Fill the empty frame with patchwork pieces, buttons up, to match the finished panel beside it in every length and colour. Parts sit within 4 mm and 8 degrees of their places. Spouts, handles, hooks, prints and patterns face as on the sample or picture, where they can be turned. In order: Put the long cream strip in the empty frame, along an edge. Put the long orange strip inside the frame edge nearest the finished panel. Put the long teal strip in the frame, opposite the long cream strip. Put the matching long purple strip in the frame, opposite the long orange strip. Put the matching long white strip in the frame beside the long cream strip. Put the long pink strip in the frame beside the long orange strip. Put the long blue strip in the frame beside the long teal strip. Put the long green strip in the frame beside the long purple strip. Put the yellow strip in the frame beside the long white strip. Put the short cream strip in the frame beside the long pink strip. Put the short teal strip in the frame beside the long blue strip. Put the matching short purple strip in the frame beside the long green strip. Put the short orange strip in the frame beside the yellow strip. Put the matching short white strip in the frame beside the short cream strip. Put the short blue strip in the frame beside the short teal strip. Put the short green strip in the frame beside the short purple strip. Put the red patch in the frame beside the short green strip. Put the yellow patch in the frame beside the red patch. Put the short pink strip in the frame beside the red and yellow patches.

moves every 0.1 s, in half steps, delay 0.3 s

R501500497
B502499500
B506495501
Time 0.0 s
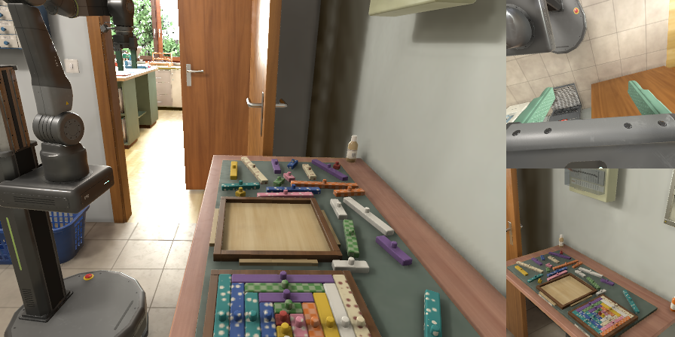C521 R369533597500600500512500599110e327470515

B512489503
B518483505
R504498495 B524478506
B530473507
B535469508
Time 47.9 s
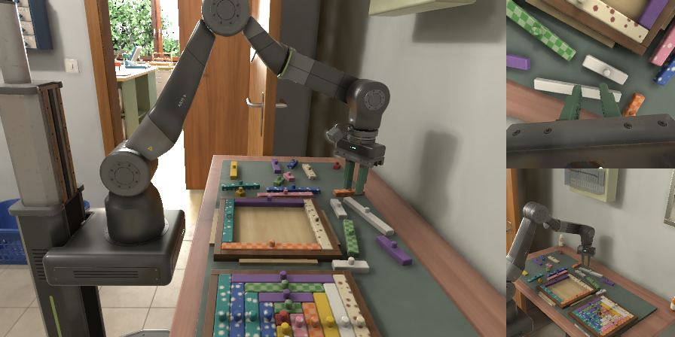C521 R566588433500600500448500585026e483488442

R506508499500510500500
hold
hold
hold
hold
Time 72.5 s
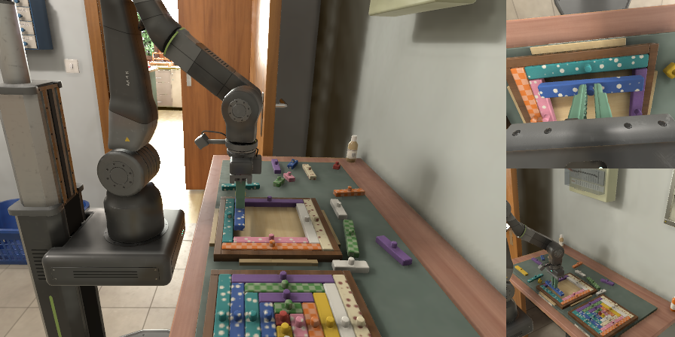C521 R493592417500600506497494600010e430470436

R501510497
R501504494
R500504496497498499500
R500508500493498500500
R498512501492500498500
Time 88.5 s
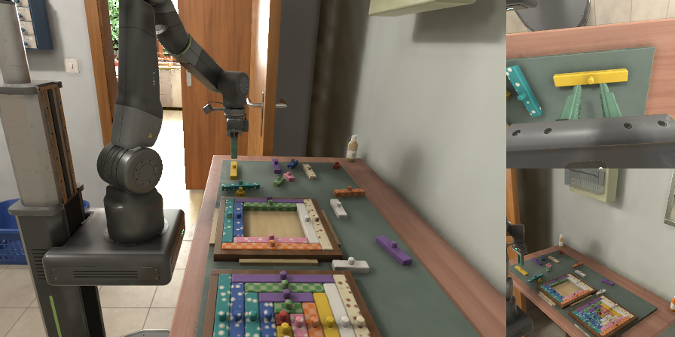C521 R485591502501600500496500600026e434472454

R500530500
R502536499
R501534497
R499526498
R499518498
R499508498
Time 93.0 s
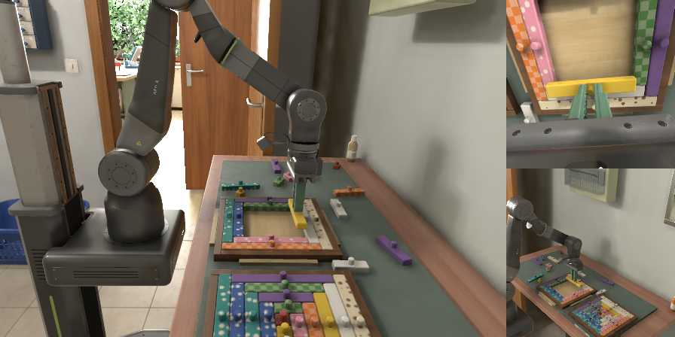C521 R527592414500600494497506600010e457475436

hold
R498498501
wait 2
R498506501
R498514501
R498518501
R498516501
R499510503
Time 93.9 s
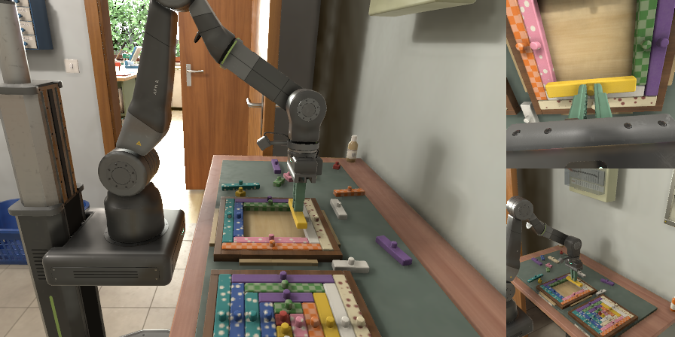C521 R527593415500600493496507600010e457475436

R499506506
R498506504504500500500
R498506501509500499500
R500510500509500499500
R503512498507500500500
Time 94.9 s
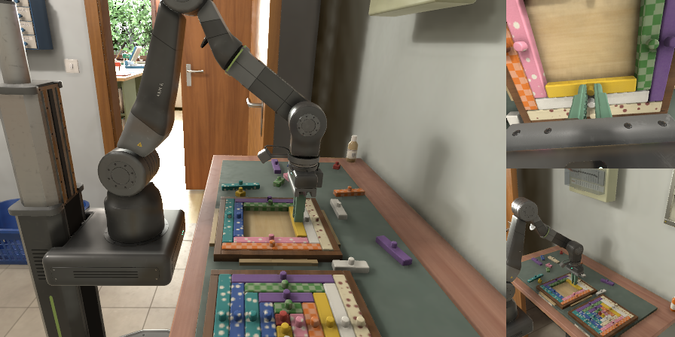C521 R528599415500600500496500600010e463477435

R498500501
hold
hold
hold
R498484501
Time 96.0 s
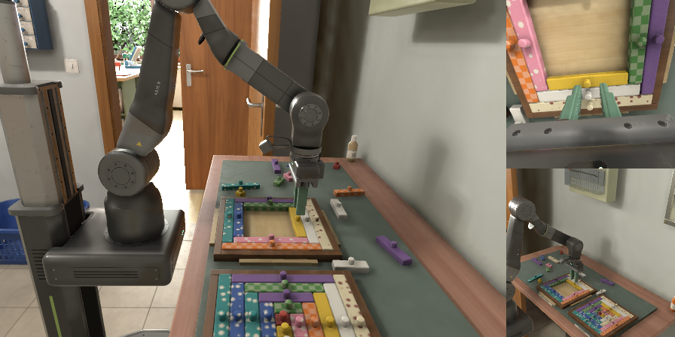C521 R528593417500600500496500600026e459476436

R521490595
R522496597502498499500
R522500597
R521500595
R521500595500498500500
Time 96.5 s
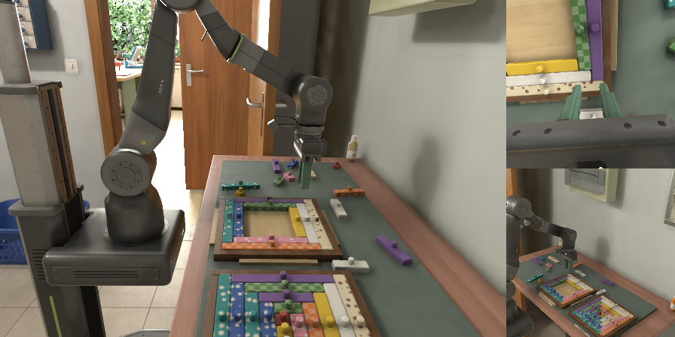C521 R534587441500600499495501600026e457475443

R522498597
R522498597502498499500
R521500595503498501500
R521500595
R521502595502498499500
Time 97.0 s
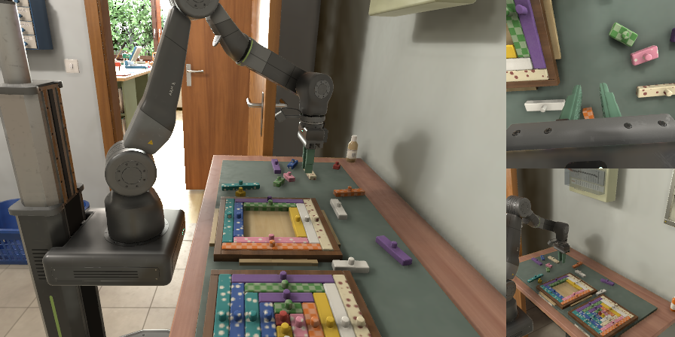C521 R540587468500600499494501600026e463478453

R520502593
R519506585500498500500
R515510571
R511512549
R506512529
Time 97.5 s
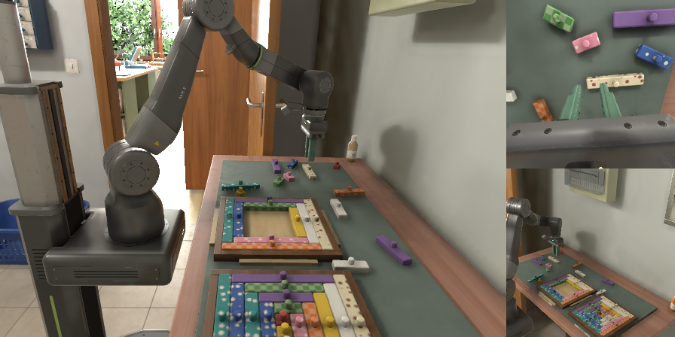C521 R546588494500600500492500600026e469484465

R500508512
hold
hold
hold
hold
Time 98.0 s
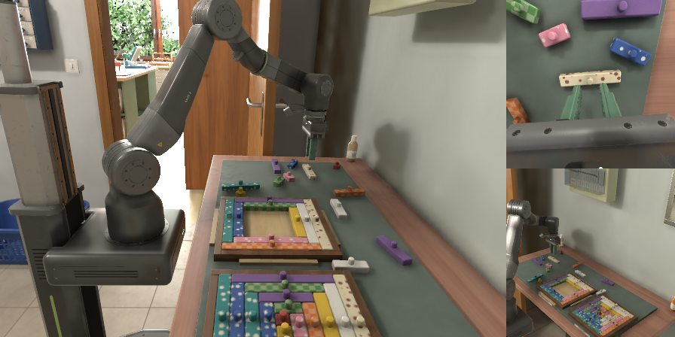C521 R549591504500600499491501600026e474489472

hold
R498498497
R499496494
hold
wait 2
R497514499
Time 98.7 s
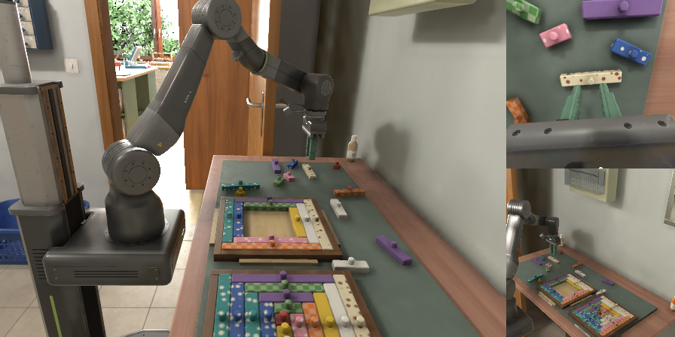C521 R549591504500600500491500600026e473489472

R497530499
R497538499
R496536498
R498526497
R499514498
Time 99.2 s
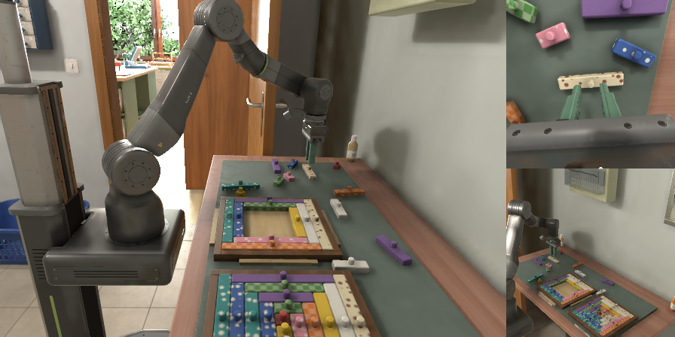C521 R549595504500600500491500600026e475490473

R499506498
hold
hold
R496498498502500499482
hold
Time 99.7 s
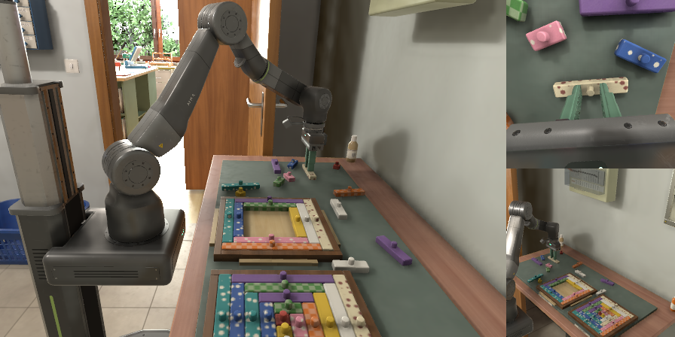C521 R549601504500600500491500600026e477492474

R499498498500500500500
hold
hold
hold
hold
hold
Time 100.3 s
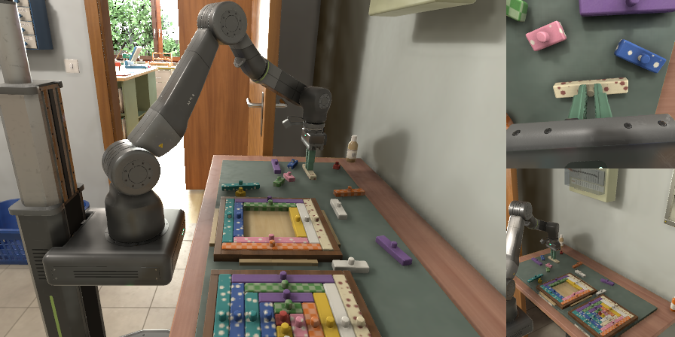C521 R549601504500600500491500600010e477492474

R496490498
R496480498
R498468497
R498462497500502500500
R494462483500510500500
R486468466500520500500
R477476444498528501500
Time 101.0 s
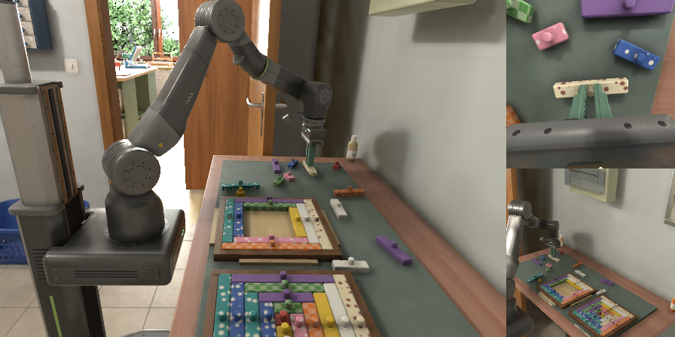C521 R549596504500600500492500600010e475490473

R471482426498534501500
R468488414498538501500
R465492409498538501500
R464496407498538501500
R464498407498538501500
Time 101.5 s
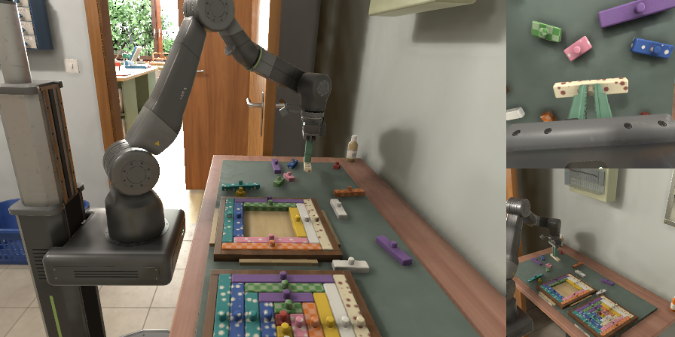C521 R544589490499600499516501599010e469484466

R464498407498536501500
R465498409498536504500
R465500409498538504500
R465500409498538501500
R463498410498538501500
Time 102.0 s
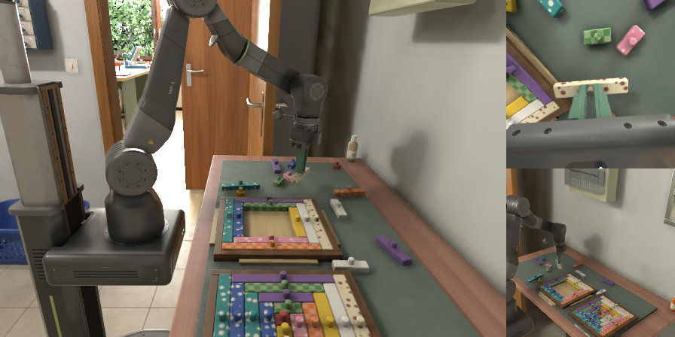C521 R534589465498600499550502587010e461478453

R463498410497538502500
R465500409497536502500
R465500409498536501500
R465498409498538501500
R465498409497538502500
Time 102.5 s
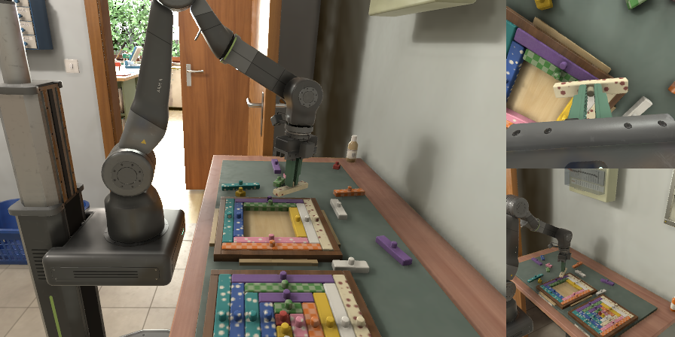C521 R525589440495600499578505563010e455475444

R466500410497538502500
R466502413497538502500
R470504420497536502500
R474508431497536502500
R480510451498530501500
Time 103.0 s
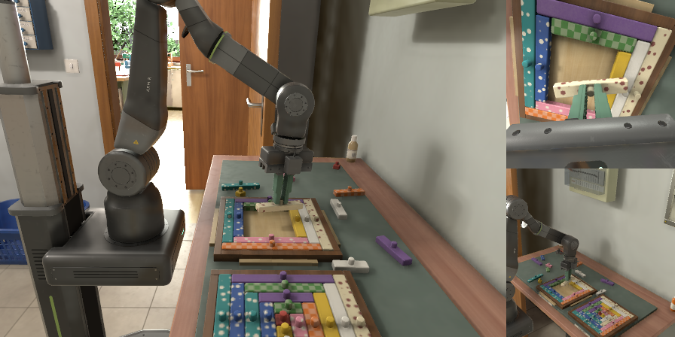C521 R516589414493600500595506530010e450473436

R488510472498520501500
R495506489497510499500
hold
hold
hold
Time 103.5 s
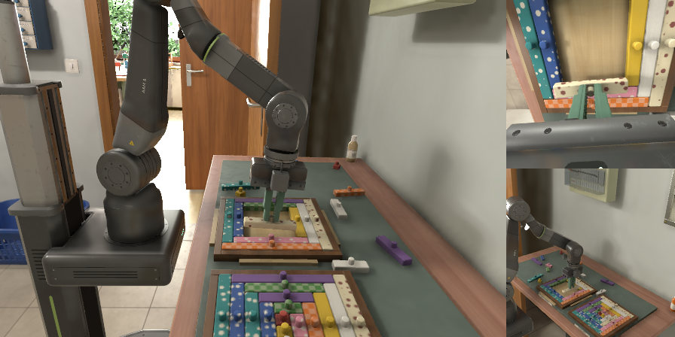C521 R510592400492600500600508504010e451474431

hold
hold
R499500503
hold
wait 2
R498508504
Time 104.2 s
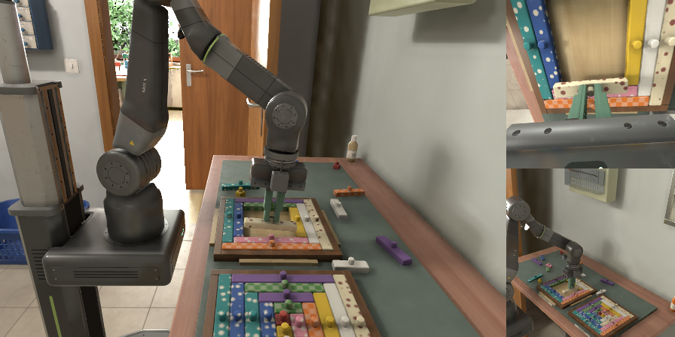C521 R510592400492600500600508504010e451474431

R498516504
R499518503
R501516502
R503510501
R503504501
R503504501501500494500
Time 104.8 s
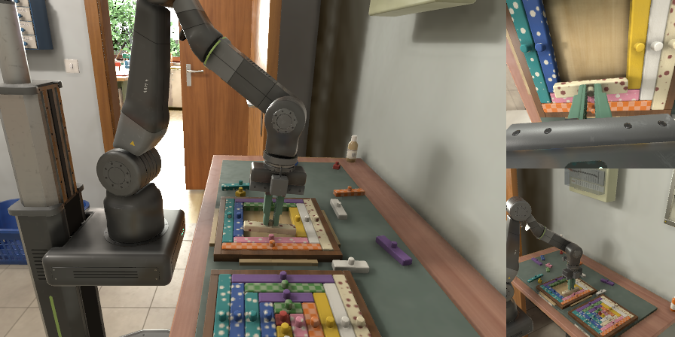C521 R510595401492600500600508504010e454474431

R500506500501500490500
R496510498500500488500
R496512498499500491500
R496510498500500496500
R498508497500500500516
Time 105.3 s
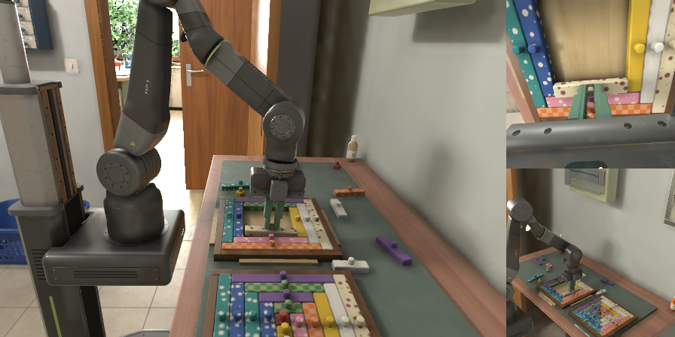C521 R511597401497600500600503504010e453474430

R499504498500500500500
hold
hold
hold
hold
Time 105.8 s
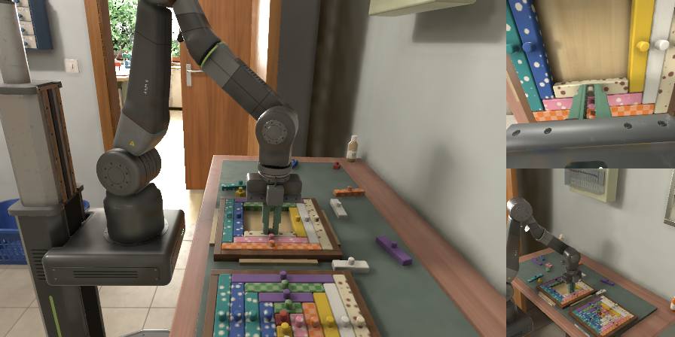C521 R511599400500600500600500504010e454474430

hold
hold
R500482500
R499466503
R493458516
R489458535500498500500
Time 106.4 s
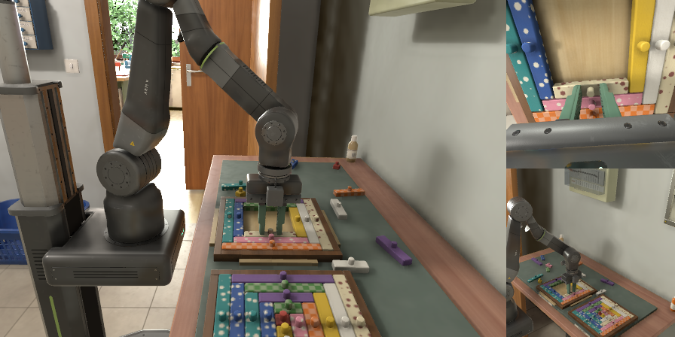C521 R511599400500600500600500504026e454474430

R483464560500496500500
R476474580500494500500
R473484594500494500500
R472492599500496500500
R472496599503496501500
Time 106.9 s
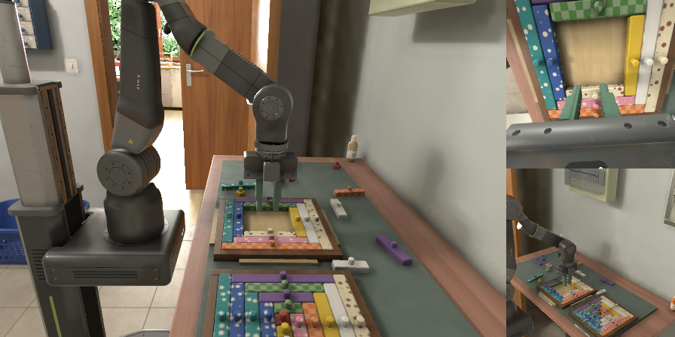C521 R508589410500600500600500506026e443472434

R474498598503494501500
R474500598
R473502601500496500500
R473502601502494499500
R474504598503494501500
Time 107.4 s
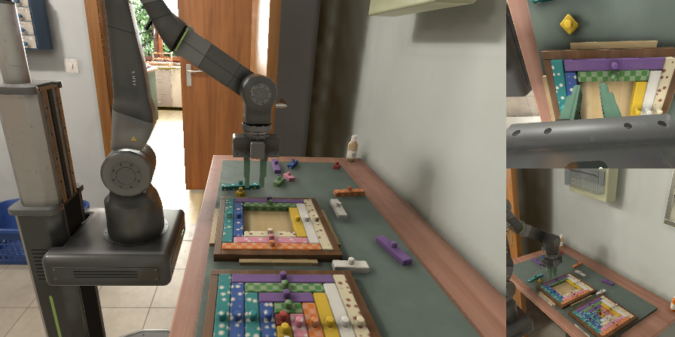C521 R501587437500600499599500511026e430470438

R474508588503494501500
R479512576
R486514553501496502500
R494516532
R498510515
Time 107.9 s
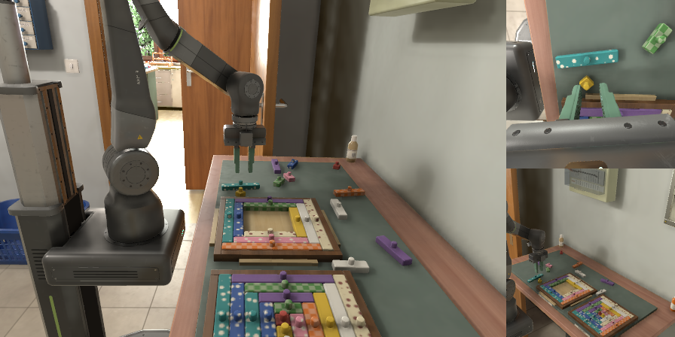C521 R493589463500600499599500516026e427470439

R499502506502500499500
hold
hold
hold
hold
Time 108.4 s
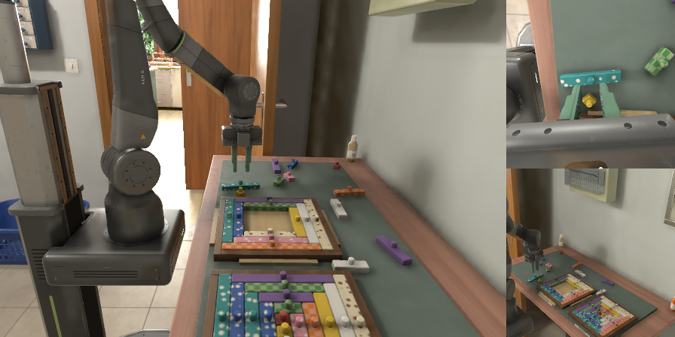C521 R492591469500600500599500517026e429470442

R501500497
hold
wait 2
R502516499
R501532497
R499538498
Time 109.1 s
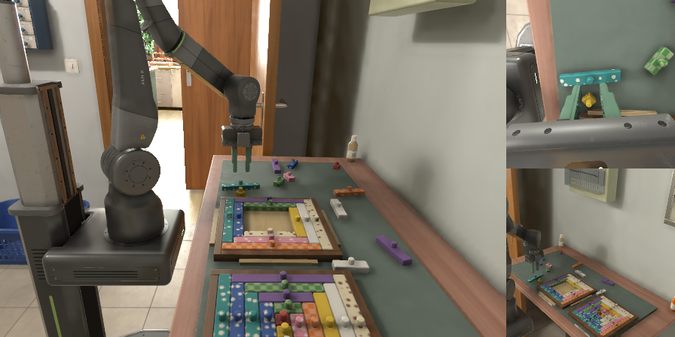C521 R492591469500600500599500517026e429470442

R499536498
R500528500
R500518500
hold
hold
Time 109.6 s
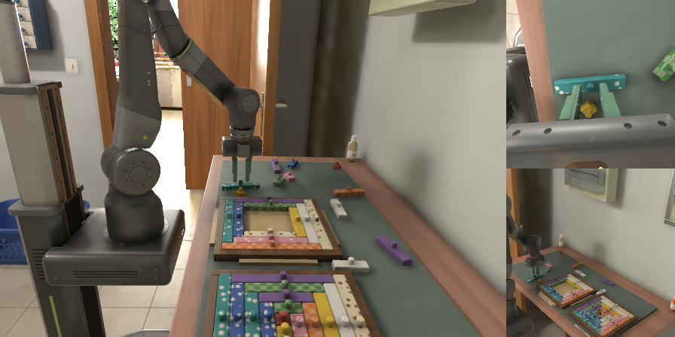C521 R492600469500600500599500517026e435471446

R499500498500500500482
hold
hold
hold
hold
hold
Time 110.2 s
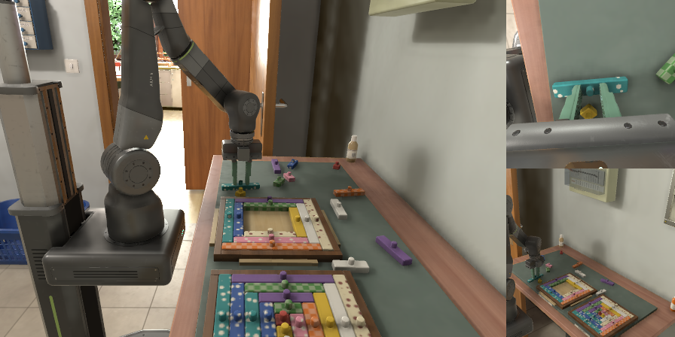C521 R492601469500600500599500517026e437471448

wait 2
R500490500
R500480500
R499470498
R498464497500498500500
R499464491500490500500
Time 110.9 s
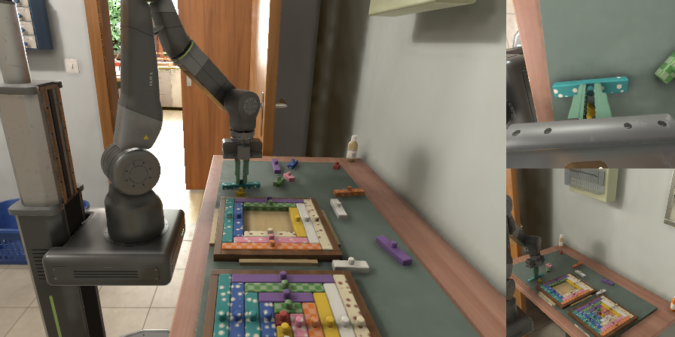C521 R492600469500600500599500517010e436471447

R503470482502480499500
R505478469502472499500
R505484459502466499500
R507490454502464499500
R507494451502464499500
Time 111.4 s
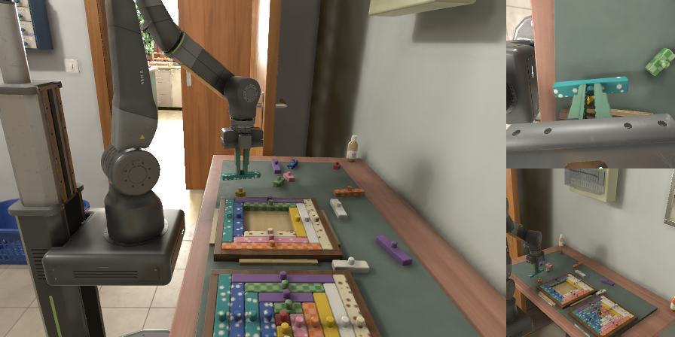C521 R492591466501600501596499528010e429470441

R506498449499464498500
R506500449499464498500
R506500449502462499500
R508500448502462499500
R506500449501464497500
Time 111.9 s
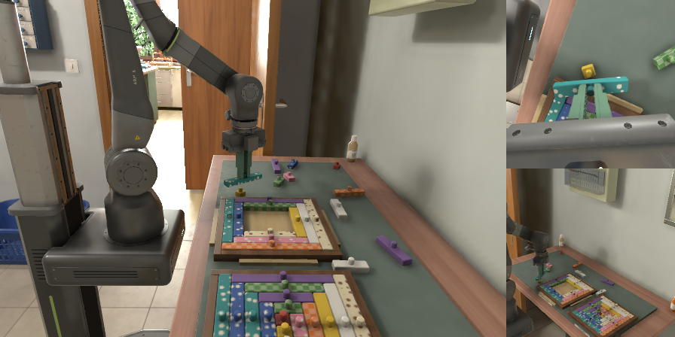C521 R494589453501600502581498558010e425470438

R507500451501464497500
R506500449502462499500
R506500449500462500500
R507500451499464498500
R507498451501464497500
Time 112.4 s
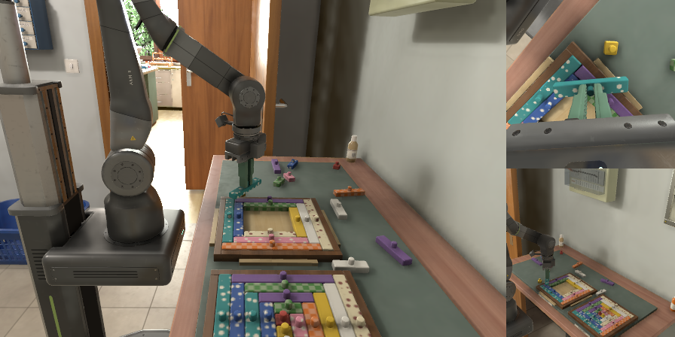C521 R496589439502600505556495583010e425470438

R506500449502464499500
R505504450500462500500
R506506456499462498500
R505508462501464497500
R502512473502472499500
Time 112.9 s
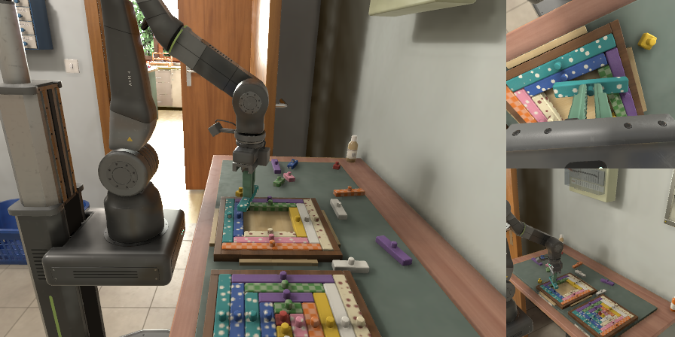C521 R498589425500600507524493597010e429470437

R502512485500480500500
R501506494
hold
R498500501500500500500
hold
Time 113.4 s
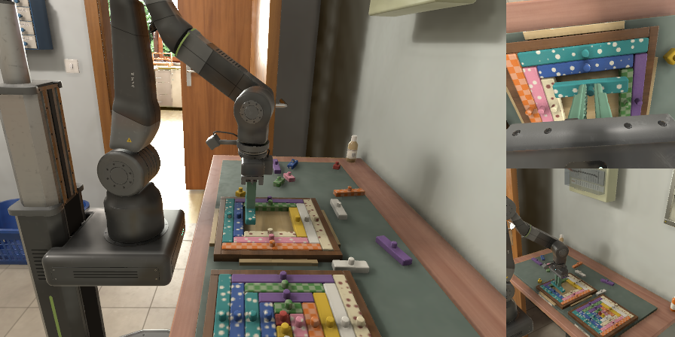C521 R499592417500600508497492600010e436470436

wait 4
R498498501
hold
R498500501
hold
hold
R500508500
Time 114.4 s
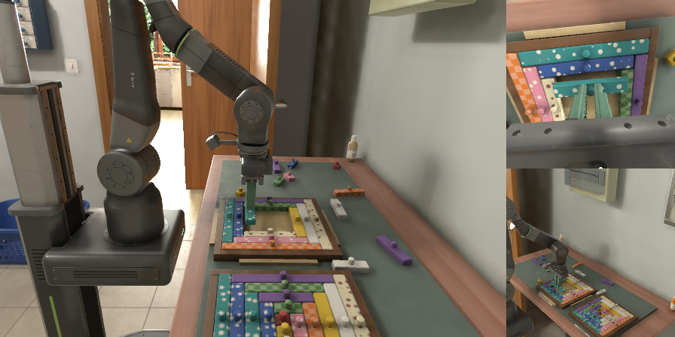C521 R499592417500600508497492600010e436470436

R499516498
R497518499
R498514501
R501510497
R501506494
R501506497494500499500
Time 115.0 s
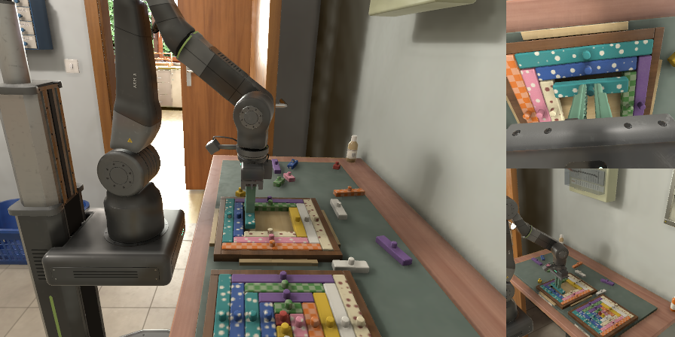C521 R499595417499600508497492600010e438471435

R498508501490500499500
R497510502488500500500
R495512503490500499500
R495510503
R496506500500500500516
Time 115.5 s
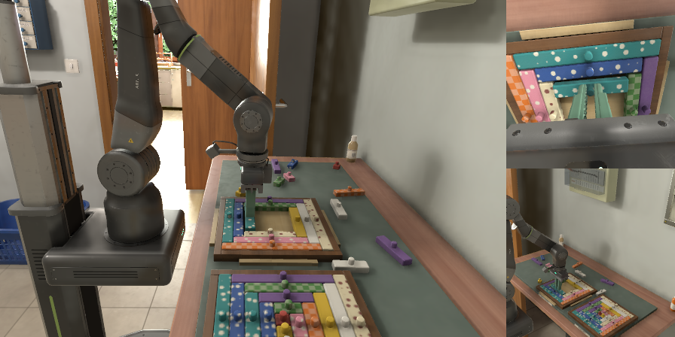C521 R499597416500600504497496600010e440471436

R497504499
hold
hold
hold
hold
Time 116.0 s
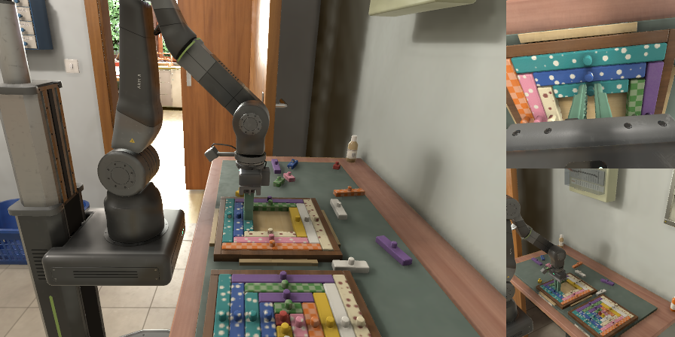C521 R498600417500600500497500600010e441471436

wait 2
R500484500
R503468501
R514458496500498500500
R531456490500496500500
R558462483500494500500
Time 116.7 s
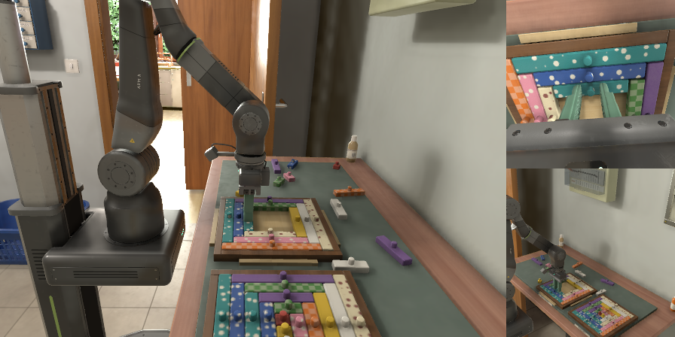C521 R498599417500600500497500600026e440471436

R577474476500492500500
R589484473500492500500
R595492472500492500500
R596496469500492500500
R594500470499492498500
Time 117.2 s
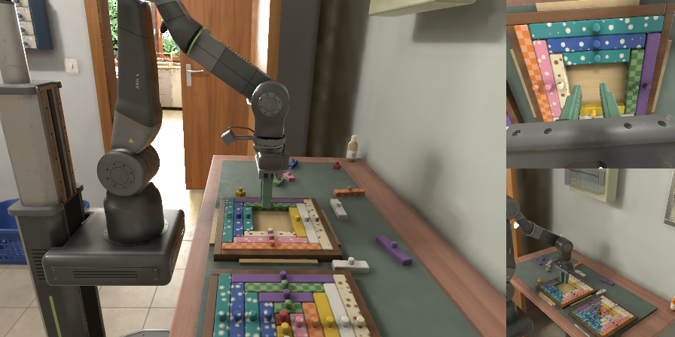C521 R510588413500600500492500600026e442471435

R595500472499492498500
R595498472500492500500
R594500470499492498500
R593500471499492498500
R593500471499492498500
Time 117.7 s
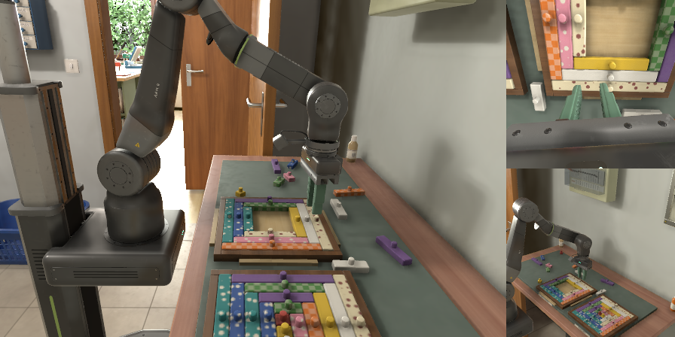C521 R537587405500600500484500599026e464478431

R593504471499492498500
R583508475500492500500
R571510478500492500500
R550512486499494498500
R528512492501496497500
